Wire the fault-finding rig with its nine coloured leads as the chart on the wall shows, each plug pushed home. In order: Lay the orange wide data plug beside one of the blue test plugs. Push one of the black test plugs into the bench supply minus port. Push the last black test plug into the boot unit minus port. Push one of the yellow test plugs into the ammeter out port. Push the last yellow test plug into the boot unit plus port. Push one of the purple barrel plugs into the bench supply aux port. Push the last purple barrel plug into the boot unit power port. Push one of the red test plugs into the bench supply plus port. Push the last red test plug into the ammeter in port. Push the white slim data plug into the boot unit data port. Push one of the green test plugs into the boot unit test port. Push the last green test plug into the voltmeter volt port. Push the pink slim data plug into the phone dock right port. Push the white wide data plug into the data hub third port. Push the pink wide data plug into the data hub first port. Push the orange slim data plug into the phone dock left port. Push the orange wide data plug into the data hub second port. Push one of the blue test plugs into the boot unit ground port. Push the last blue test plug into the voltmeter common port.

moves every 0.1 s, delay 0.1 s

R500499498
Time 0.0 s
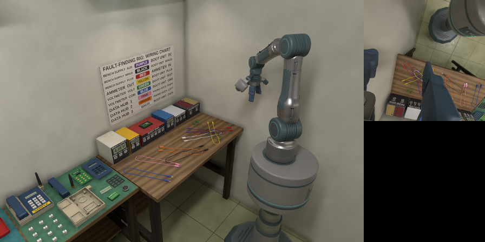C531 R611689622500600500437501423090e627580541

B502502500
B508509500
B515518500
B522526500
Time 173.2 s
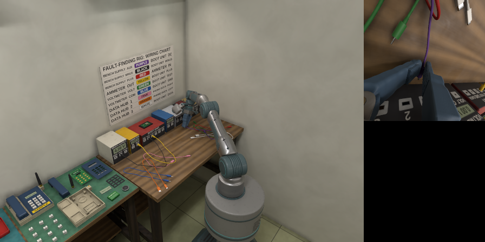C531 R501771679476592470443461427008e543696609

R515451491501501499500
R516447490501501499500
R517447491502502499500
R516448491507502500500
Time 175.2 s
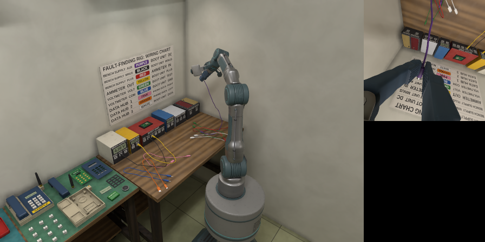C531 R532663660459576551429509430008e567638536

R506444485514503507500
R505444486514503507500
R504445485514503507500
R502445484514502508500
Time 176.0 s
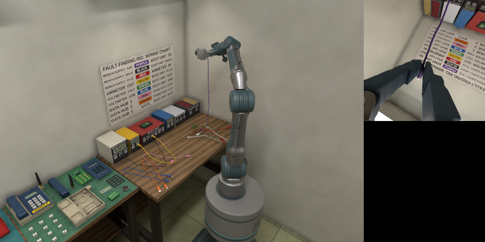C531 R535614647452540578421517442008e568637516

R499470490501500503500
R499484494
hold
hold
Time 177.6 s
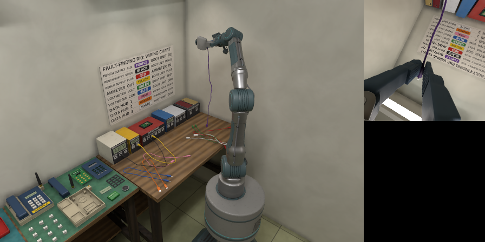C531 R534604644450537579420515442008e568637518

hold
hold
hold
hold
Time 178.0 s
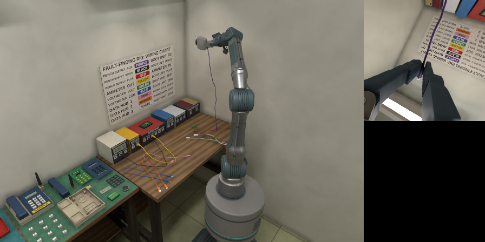C531 R534604644450537579420515442008e568637518

hold
hold
hold
hold
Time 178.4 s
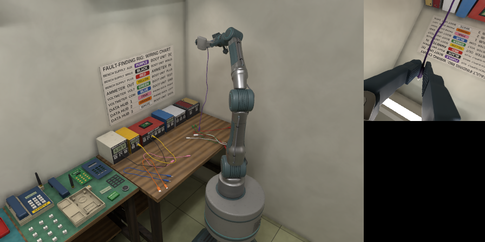C531 R534604644450537579420515442008e568637518

hold
hold
hold
hold
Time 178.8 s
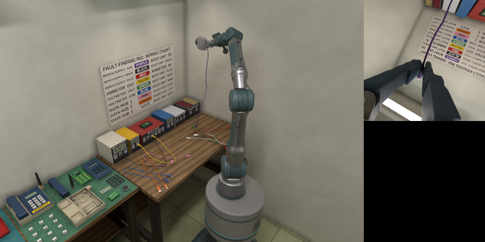C531 R534604644450537579420515442008e568637518

hold
hold
hold
hold
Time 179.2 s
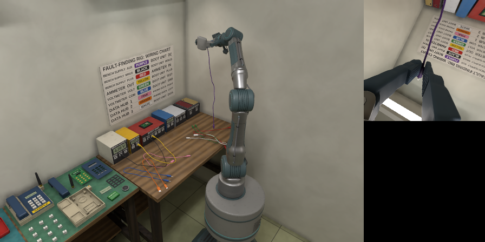C531 R534604644450537579420515442008e568637518

hold
hold
hold
hold
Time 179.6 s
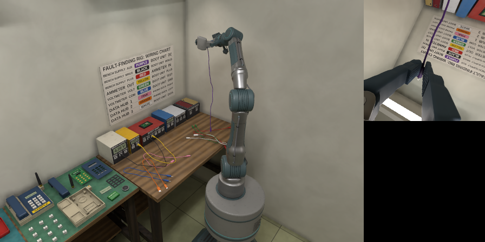C531 R534604644450537579420515442008e568637518

hold
hold
hold
hold
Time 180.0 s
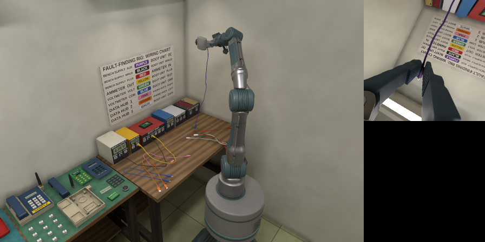C531 R534604644450537579420515442008e568637518

hold
hold
hold
hold
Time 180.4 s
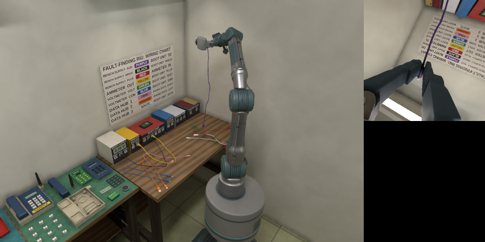C531 R534604644450537579420515442008e568637518

hold
hold
hold
hold
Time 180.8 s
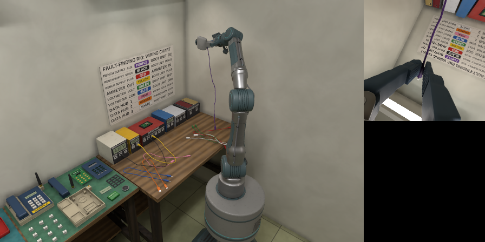C531 R534604644450537579420515442008e568637518

hold
hold
hold
hold
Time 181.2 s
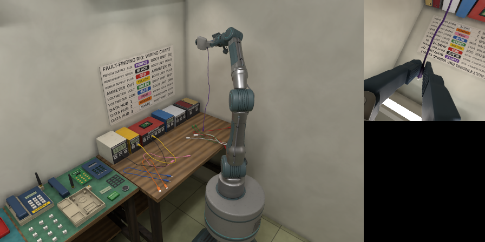C531 R534604644450537579420515442008e568637518

R491500490499498502500
R478502480499496504500
R465504469498493506500
R457508464497491507500
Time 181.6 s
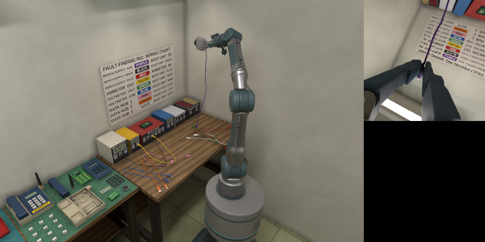C531 R528605639446536576422511439008e569637512

R453515463497490507500
R453522465497489506500
R456529467495489504500
R460536469493490501500
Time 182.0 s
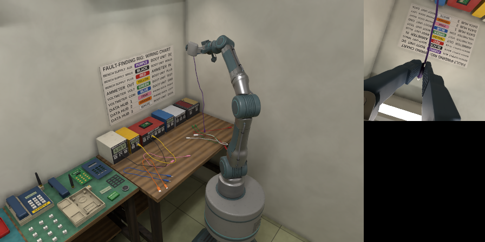C531 R511611626434534567429503429008e572638504

R464542470491490498500
R468545469489490495500
R471547468488490493500
R473547466488490492500
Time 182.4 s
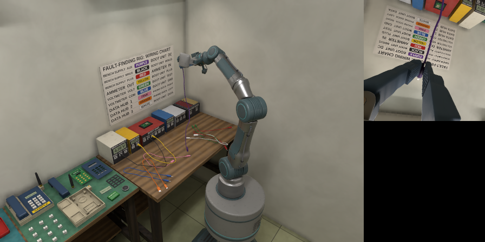C531 R495629613427542553439495421008e576639500

R475546465489490492500
R475546465489491492500
R474547465488492492500
R474547467487492491500
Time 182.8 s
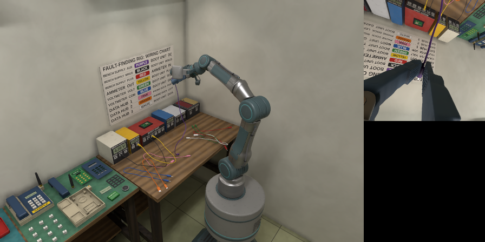C531 R484649599427558536449488415008e580639501

R473547468488493491500
R472547470488494492500
R471546471488495492500
R470545472488495491500
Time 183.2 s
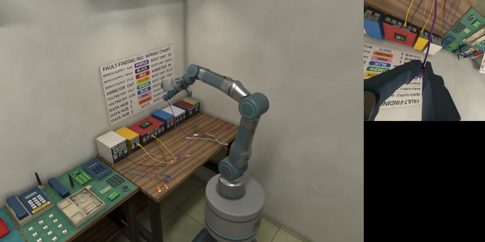C531 R472669586432571518455479413008e580638508

R469546474489496490500
R468546475490497490500
R467545477491498490500
R467544478491498490500
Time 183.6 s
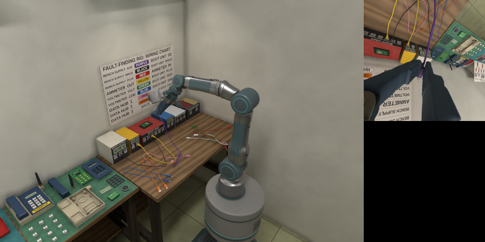C531 R458689575443582503455472415008e571637518

R466545480492499490500
R466545482493500489500
R465545484494500489500
R465545486494501488500
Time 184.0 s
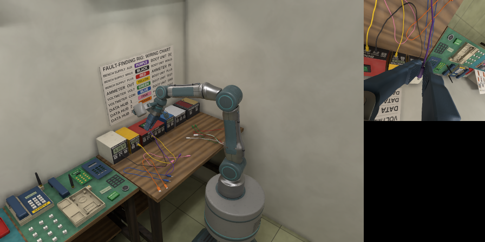C531 R443709567457590492451470418008e554638528

R465545487495502488500
R465545489496502487500
R466545491497502487500
R465546494498502487500
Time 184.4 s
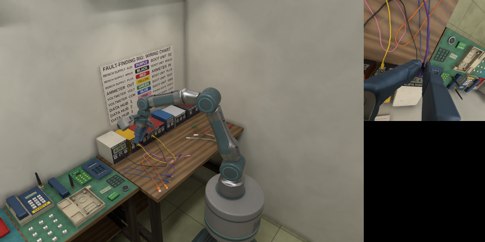C531 R426731561477596486443475422008e523649538

R465545496500502491500
R464545499502503495500
R464544504503503497500
R463542508502502499500
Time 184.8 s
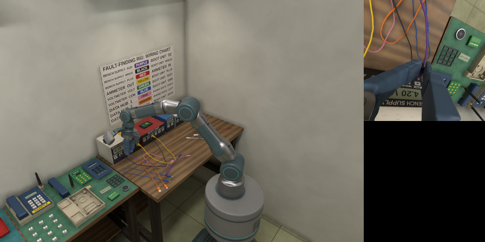C531 R410751560490599487437484424008e501665541

R469534511502501500500
R477522512501501501500
R488509509
R497502505
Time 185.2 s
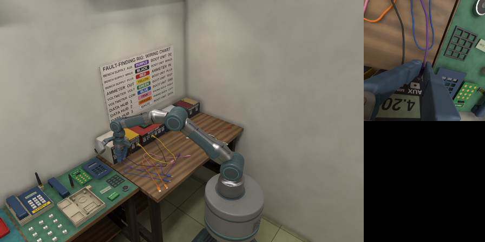C531 R397765564492599489435486425008e490678545

hold
hold
hold
hold
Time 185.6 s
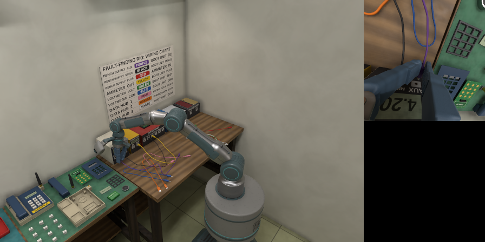C531 R397765565491599489436486425008e490677545

R502498501
R502498502
hold
hold
